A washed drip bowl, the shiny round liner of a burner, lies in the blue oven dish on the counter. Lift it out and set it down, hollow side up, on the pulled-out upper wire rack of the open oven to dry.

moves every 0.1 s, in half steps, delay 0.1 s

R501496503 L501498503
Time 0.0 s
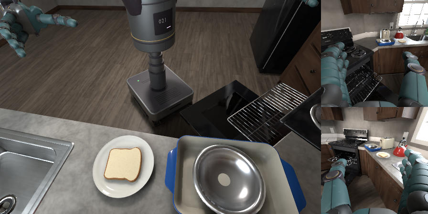C551 R380565405576508435435495424202t500381732i537616735m500616735r463616735e349454476 L638562450472507404404504528201t500620732i537383734m500383734r463383734e631455571

R505498498502500501500
R510498491504498502500 L501496503
R523498477508496501500
R537498461512496503500
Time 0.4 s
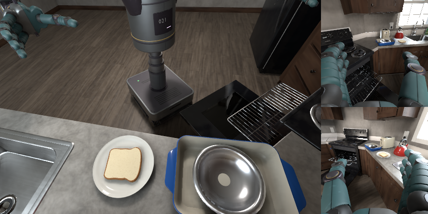C551 R382566403576510436436497423202t500381732i537616735m500616735r463616735e350453475 L638562450472507404404504528201t500620732i537383734m500383734r463383734e631455571

R555498444517494505500
R568500434523494508500
R580500428526492509500
R582498427526494511500
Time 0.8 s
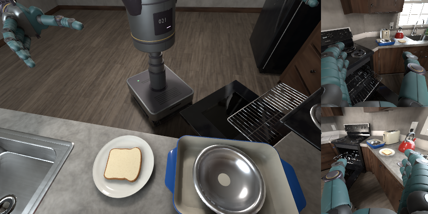C551 R394567391578520441439506421202t500381732i537616735m500616735r463616735e357448469 L638562450472508404404504528201t500620732i537383734m500383734r463383734e631455571

R583496430525494513500
R584498432525496513500
R588498434525496513500
R590500435524498515500
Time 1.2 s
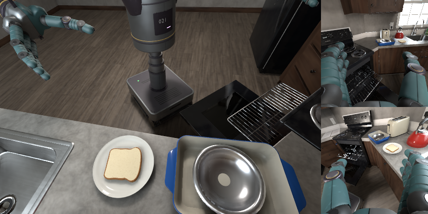C551 R412568376579535450442517420202t500381732i537616735m500616735r463616735e369439462 L638562450472507404404504528201t500620732i537383734m500383734r463383734e631455571

R589500436521500516500
R589498436521502518500
R591500437518502519500
R592500435516502518500
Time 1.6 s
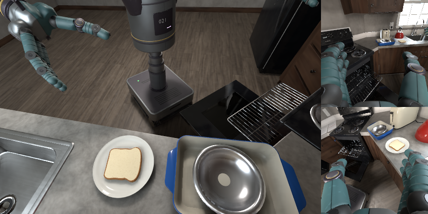C551 R430569362576551458441525423202t500381732i537616735m500616735r463616735e381433457 L638562450473507404404504528201t500620732i537383734m500383734r463383734e631455571

R589502436514506517500
R589504436512508518500
R591504437509508519500
R591506437506508520500
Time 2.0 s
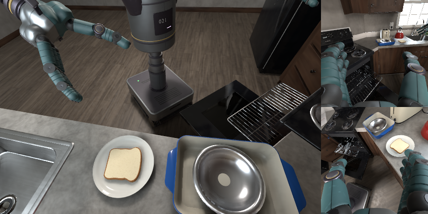C551 R449571348568563463436526428202t500381732i537616735m500616735r463616735e391431452 L639562450473508404404504528201t500620732i537383734m500383734r463383734e631455571

R589508436505510519500
R590510435501512518500
R590514435497514516500
R590516435495514515500
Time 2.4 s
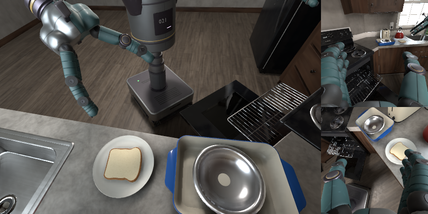C551 R468574334558572461429521433202t500381732i537616735m500616735r463616735e403431444 L639562450473508404404504528201t500620732i537383734m500383734r463383734e631454571

R588518438494514515500
R588518438492514514500
R587522440492516514500
R587522440490518513500
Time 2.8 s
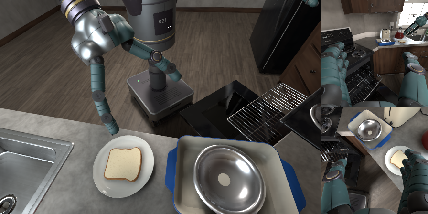C551 R486578320547576454421512439202t500381732i537616735m500616735r463616735e417434435 L639562450473508404404504528201t500620732i537383734m500383734r463383734e631454571

R589524441487518514500
R587526442485520513500
R590524444484522511500
R590524445484524511500
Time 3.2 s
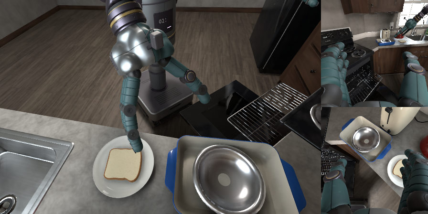C551 R504584307534576444413501450202t500381732i537617735m500617735r463617735e435439427 L639562450473508404404504528201t500620732i537383734m500383734r463383734e631454571

R593524447483526510500
R596524450482528507500
R592524460480530506500
R589524467479530504500
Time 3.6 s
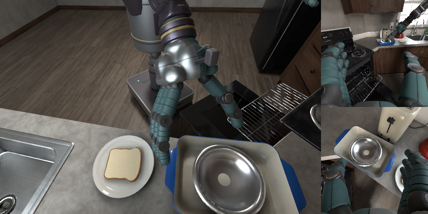C551 R524589295517571432406492467202t500381732i537617735m500617735r463617735e453451420 L639562451473508404404504528201t500620732i537383734m500383734r463383734e631454572

R578524475481528503500 L497496503
R564522482483524504500
R545514491486518502500
R528510497489510500500 L496496500
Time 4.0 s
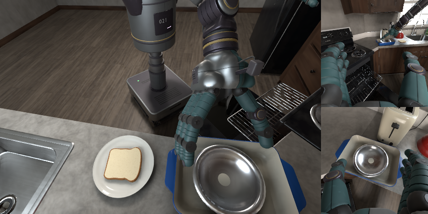C551 R540593290501563423402487487202t500381732i537617735m500617735r463617735e473465416 L639562451473507404404504528201t500620732i537383734m500383734r463383734e631454572

R510504498492504499500
hold
hold
R496498500500500500500 L497496501
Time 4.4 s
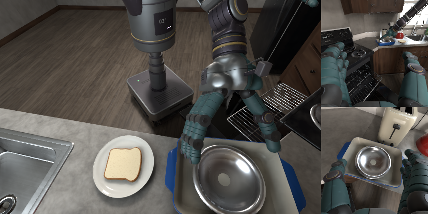C551 R542594290499560420401486492202t500381732i537617735m500617735r463617735e479469416 L639562451472507404404504528201t500620732i537383734m500383734r463383734e631454572

hold
R498500499t500501500
R498502490t500504502i500498501m500498501r500498501
R499508478t500502500i500498500m500498500r500498500
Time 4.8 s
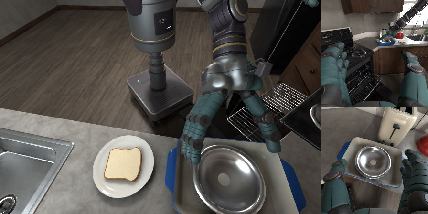C551 R543594289498560420401486492202t500381732i537617735m500617735r463617735e479470416 L639562451472507404404504528201t500620732i537383734m500383734r463383734e631454572

R500516461t500504502i500498501m500498501r500498501
R502524451500502500500t500508502i500496501m500496501r500496501
R500530454t500499500i500501500m500501500r500501500
R502534466t500501500i500499500m500499500r500499500
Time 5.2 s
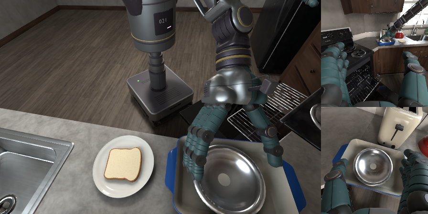C551 R543599281497561421401486493198t500387734i537613736m500613736r463613736e482477413 L639562451472507404404504528201t500620732i537383734m500383734r463383734e631454572

R499536478t500495498i500502499m500502499r500502499
R499536487i500501499m500501499r500501499
R496532494
R496526498t500502499i500498500m500498500r500498500
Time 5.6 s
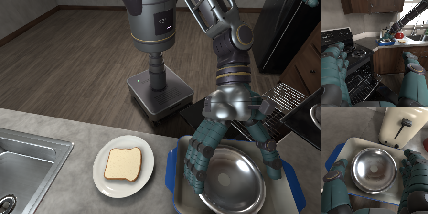C551 R543607276497561421401486493202t500383733i537615735m500615735r463615735e484487411 L639562451472507404404504528201t500620732i537383734m500383734r463383734e631454572

R496516500t500504499i500495500m500495500r500495500
R497508501t500503500i500499500m500499500r500499500
Rt500503501i500499500m500499500r500499500
Rt500501500i500499500m500499500r500499500
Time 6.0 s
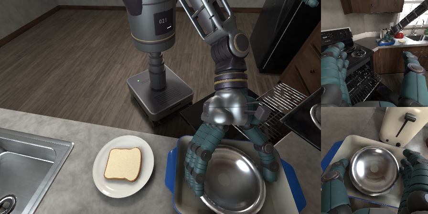C551 R543611276497560420401486493197t500387732i537612735m500612735r463612735e485491411 L639562451472507404404504528201t500620732i537383734m500383734r463383734e631454572

Rt500503501
Rt500508502i500495501m500495501r500495501
Rt500498500i500501500m500501500r500501500
Rt500502500i500499500m500499500r500499500
R495496502t500496498i500501499m500501499r500501499
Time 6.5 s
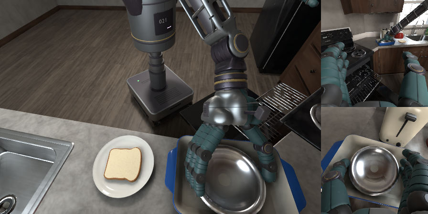C551 R543611276497560420401486493191t500390733i537609735m500609735r463609735e485491411 L639562451472507404404504528201t500620732i537383734m500383734r463383734e631454572

R495494502
R495494502
hold
hold
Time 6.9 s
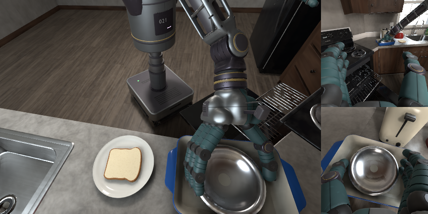C551 R543610276497560420401486493193t500388732i537609735m500609735r463610734e485490411 L639562451472507404404504528201t500620732i537383734m500383734r463383734e631454572

Rt500503500i500498500m500498500r500497500
Rt500509500i500492500m500492500r500492500
Rt500513500i500488500m500488500r500488500
Ri500488500m500488500r500499500
Rt500495500i500489500m500489500r500502500
Ri500488500m500488500r500501501
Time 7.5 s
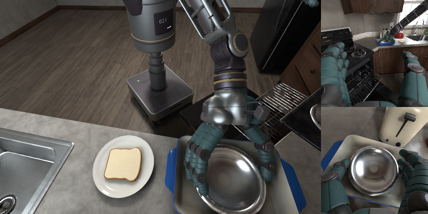C551 R543610276497560420401486493171t500397731i537596735m500596735r463607733e485491411 L639562451472507404404504528201t500620732i537383734m500383734r463383734e631454572

Rt500499501i500501500m500501500r500494501
Rt500512502i500499501m500499501r500490502
Rt500519503i500497501m500497501r500487502
Rt500518503i500493501m500493501r500487502
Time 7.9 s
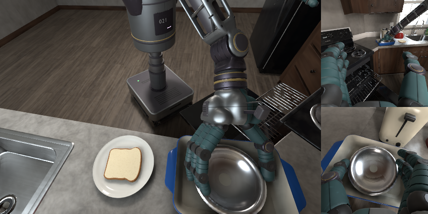C551 R543610276497560420401486493169t500395732i537592735m500592735r463604734e485490411 L639562451472507404404504528201t500620732i537383734m500383734r463383734e631454572

Rr500485502
R495490502t500513502i500496500m500496500r500481503
R497484503r500480503
R497474501
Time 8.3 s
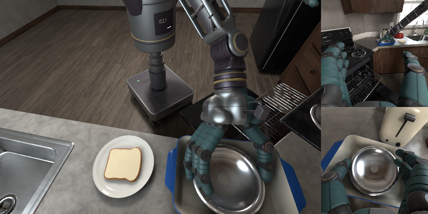C551 R543610276497560420401486493157t500399733i537585736m500585736r463607733e484490411 L639562451472507404404504528201t500620732i537383734m500383734r463383734e631454572

R497464501
R497452503
R496444509
R497438512
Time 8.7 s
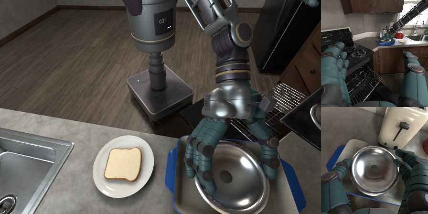C551 R543602276498560420401486492157t500399733i537584736m500584736r463607733e483485412 L639562451472507404404504528201t500620732i537383734m500383734r463383734e631454572

R498440514
R499452513
R499466508
R498482504r500479504
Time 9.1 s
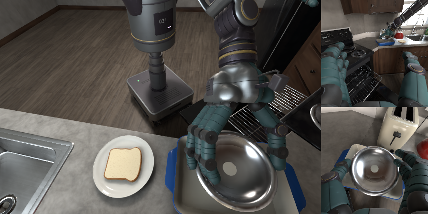C551 R543592279498560420401486492157t500399733i537584736m500584736r463607733e481476414 L639562451472507404404504528201t500620732i537383734m500383734r463383734e631455572

hold
hold
R498494510
R498492523498498499500
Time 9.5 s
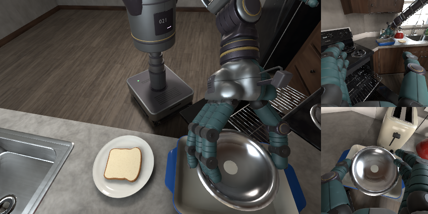C551 R543591279497560420401486493157t500399733i537584736m500584736r463607733e481475414 L639562451472507404404504528201t500620732i537383734m500383734r463383734e631454572

R503490543498496499500
R507490560500494500500
R516488579502492501500
R518490593502490501500
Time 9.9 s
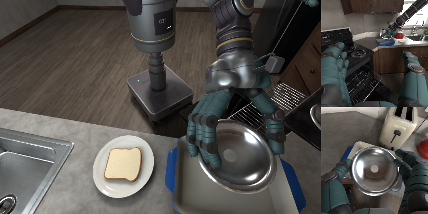C551 R545589288501559420402486489157t500399733i537584736m500584736r463607733e479469416 L639562451472507404404504528201t500620732i537383734m500383734r463383734e631454572

R522492604502488501500
R524498604502488501500
R528502604502486501500
R532508601502486501500
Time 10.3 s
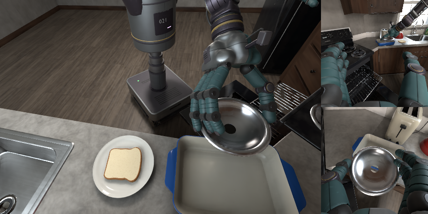C551 R551588309508559420403486480157t500399733i537584736m500584736r463607733e477458420 L639562451472507404404504528201t500620732i537383734m500383734r463383734e631455572

R535512599502484501500t500511501r500478504
R539518600504482502500
R540522598504482502500
R543524595503482499500
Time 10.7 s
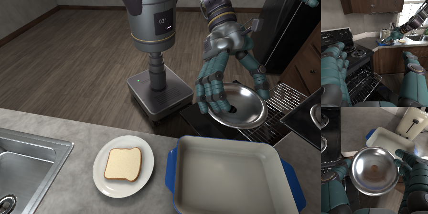C551 R560592330518560422406486468157t500399732i537584736m500584736r463606733e478454423 L639562451472507404404504528201t500620732i537383734m500383734r463383734e631455571

R547528593503480499500
R548532591502478501500
R549538587502478501500
R551540583501478498500
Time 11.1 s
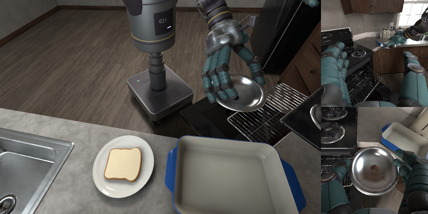C551 R570598349529560425412486454157t500399732i537584736m500584736r463606733e481455424 L639562451472507404404504528201t500620732i537383734m500383734r463383734e631454571

R553542578501480498500
R555546574503480499500
R556550571502478501500
R557554569500478500500
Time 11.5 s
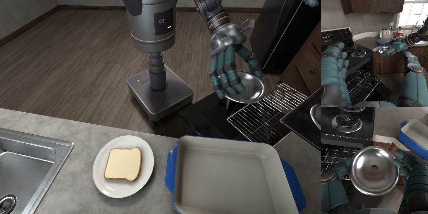C551 R583608365539560430419486442157t500399732i537584736m500584736r463606733e487461423 L639562451472507404404504528201t500620732i537383734m500383734r463383734e631454571

R559556565501478498500
R559558561503480499500
R560560553503482499500
R562562549501482498500
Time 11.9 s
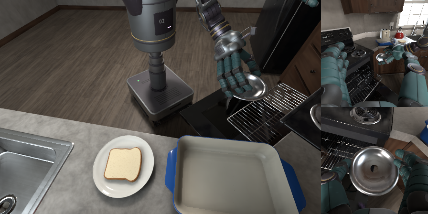C551 R596621378548560437429485431157t500399732i537584736m500584736r463606733e495472421 L639562451472507404404504528201t500620732i537383734m500383734r463383734e631454571

R559566544501482498500
R560568537501482498500
R561570531501484498500
R563570526501486498500
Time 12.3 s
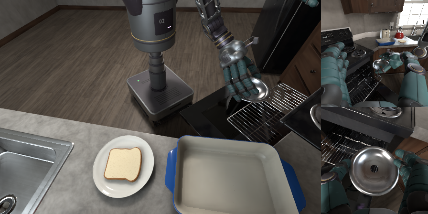C551 R610636387556560443437485424157t500399732i537584736m500584736r463606733e504487421 L639562451472507404404504528201t500620732i537383734m500383734r463383734e631454571

R564572519501488498500
R564574513503490499500
R563576506
R564576498501496498500
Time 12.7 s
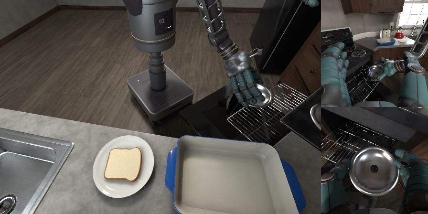C551 R624652390560561447443486419157t500399732i537584736m500584736r463606733e512503424 L639562451473508404404504528201t500620732i537383734m500383734r463383734e630454572

R563576491
R562574483
R559570476
R556564472
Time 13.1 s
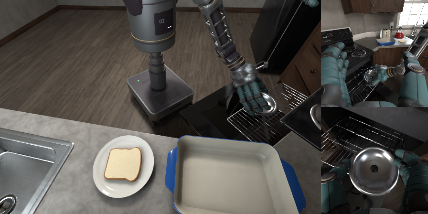C551 R638669388560561448444486418157t500399732i537584736m500584736r463606733e521523430 L639562451473508404404504528201t500620732i537383734m500383734r463383734e630454572

R545552472t500511502r500477504
R535538476
R522522479
R513512486
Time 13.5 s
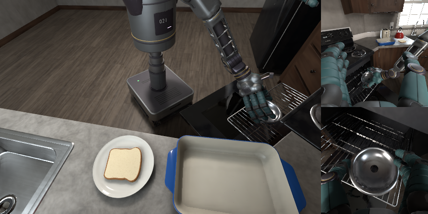C551 R648681383561561449444487418157t500399732i537584736m500584736r463606733e526540438 L639562451473507404404504528201t500620732i537383734m500383734r463383734e630454572

hold
hold
hold
R498496499
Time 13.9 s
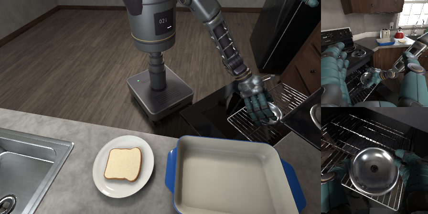C551 R649682381561560448444486418157t500399732i537584736m500584736r463606733e526543440 L639562451472507404404504528201t500620732i537383734m500383734r463383734e631454571

hold
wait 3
R498494499
hold
R496494498
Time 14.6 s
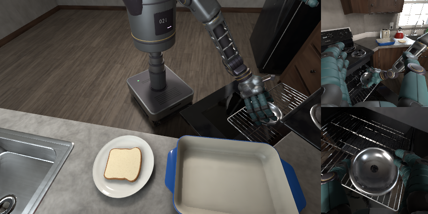C551 R650682381561560448444486418157t500399732i537584736m500584736r463606733e526544440 L639562451472507404404504528201t500620732i537383734m500383734r463383734e631454571

R496494500
hold
hold
R498502499
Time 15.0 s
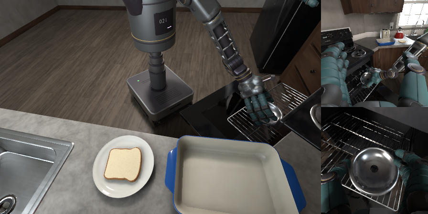C551 R649682381561560448444487418157t500399732i537584736m500584736r463606733e526544440 L639562451472507404404504528201t500620732i537383734m500383734r463383734e631454571

R501510498
R502522496
R503528493
R501530494
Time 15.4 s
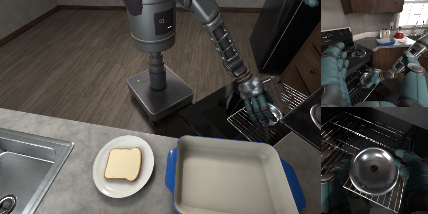C551 R650685380561561448444487418157t500399732i537584736m500584736r463606733e527547442 L639562451472507404404504528201t500620732i537383734m500383734r463383734e631454571

R500528496
R496520498
R496514498t500508502r500483504
R497506501t500503501r500494502
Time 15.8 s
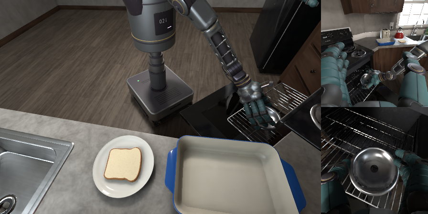C551 R651692379561561448444486418157t500399732i537584736m500584736r463606733e527556446 L639562451472507404404504528201t500620732i537383734m500383734r463383734e630454571

R497504501t500499500i500501500m500501500r500501500
Rt500499500i500502500m500502500r500501500
Rt500498500i500503500m500503500r500502500
Rt500498500i500503500m500503500r500502500
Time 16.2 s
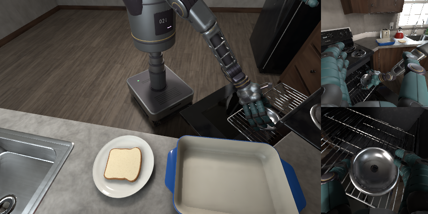C551 R651694379561560448444486418160t500397732i537585736m500585736r463608733e526558447 L639562451472507404404504528201t500620732i537383734m500383734r463383734e631454571

Rt500496500i500508500m500508500r500504500
Rt500492500i500517500m500517500r500507501
Rt500494501i500516500m500516500r500504502
Rt500495501i500516499m500516499r500504502
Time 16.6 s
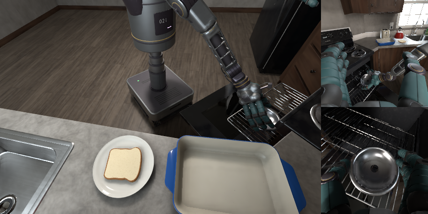C551 R651694379561560448444486418179t500390732i537598736m500598736r463615733e526558447 L639562451472507404404504528201t500620732i537383734m500383734r463383734e631454571

Rt500497500r500500501
R497494503t500500499i500504499m500504499r500498500
R494488504t500495499i500506499m500506499r500499500
R490482507t500495501i500508500m500508500r500501500
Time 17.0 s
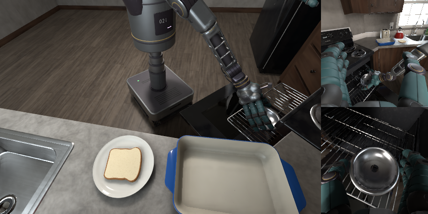C551 R651693379561560448444486418192t500388732i537609735m500609735r463615735e526558447 L639562451472507404404504528201t500620732i537383734m500383734r463383734e631454571

R484472511t500494501
R478460516t500497500i500503500m500503500
R465446524
R454438535
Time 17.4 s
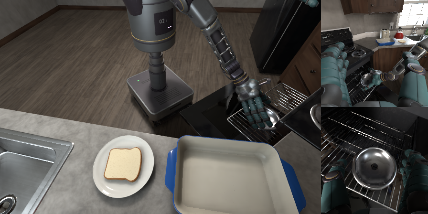C551 R647687382561560448444486418202t500382732i537617735m500617735r463617734e525551442 L639562451472507404404504528201t500620732i537383734m500383734r463383734e631454571

R443430545t500499500
R438426551
R435424554
R435426552
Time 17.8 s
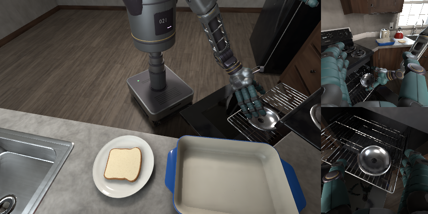C551 R635673392561560448444486418202t500381732i537617735m500617735r463617735e521531432 L639562451472507404404504528201t500620732i537383734m500383734r463383734e631454571

R440430548
R447440540
R463458530
R477474518
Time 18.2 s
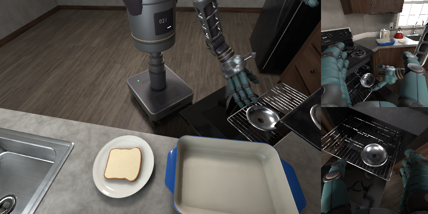C551 R624660402561560448444487418202t500381732i537617735m500617735r463617735e516515426 L639562451472507404404504528201t500620732i537383734m500383734r463383734e631455571

hold
hold
R498496499
hold
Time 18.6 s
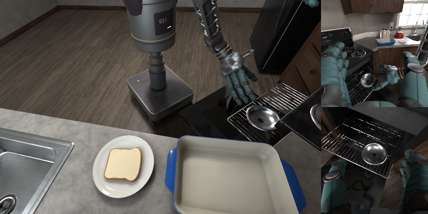C551 R622659403561560448444487418202t500381732i537617735m500617735r463617735e515512425 L639562451472507404404504528201t500620732i537383734m500383734r463383734e631454571

hold
hold
hold
hold
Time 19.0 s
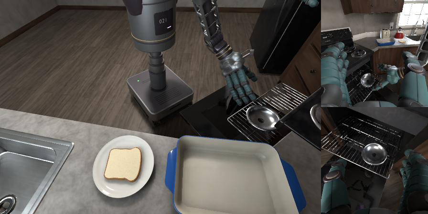C551 R622658403561560448444487418202t500381732i537617735m500617735r463617735e515512425 L639562451472507404404504528201t500620732i537383734m500383734r463383734e631454571

hold
hold
hold
hold
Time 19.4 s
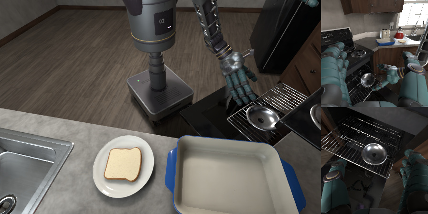C551 R622658403561560448444487418202t500381732i537617735m500617735r463617735e515512425 L639562451472507404404504528201t500620732i537383734m500383734r463383734e631454571

done
